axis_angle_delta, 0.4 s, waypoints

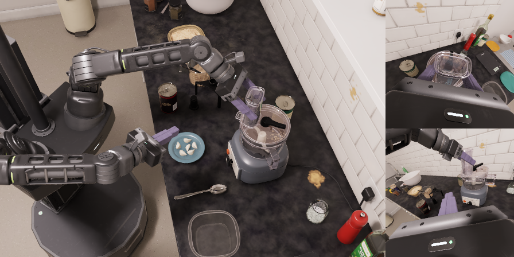R 534 98 311, 15 92 -37, 98 -18 -3, 0. L 698 317 310, 73 12 -67, 15 -99 -1, 68. Camera 978 -461 1325, -32 48 -81, 84 54 -1

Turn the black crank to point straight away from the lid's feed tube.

right position: 0.0 0.0 0.0; rotation: -0.84 0.55 -0.02 0.1; gripper: 0.0
left position: -0.1 0.6 -0.7; rotation: -0.01 0.03 -1.00 9.0; gripper: 5.8
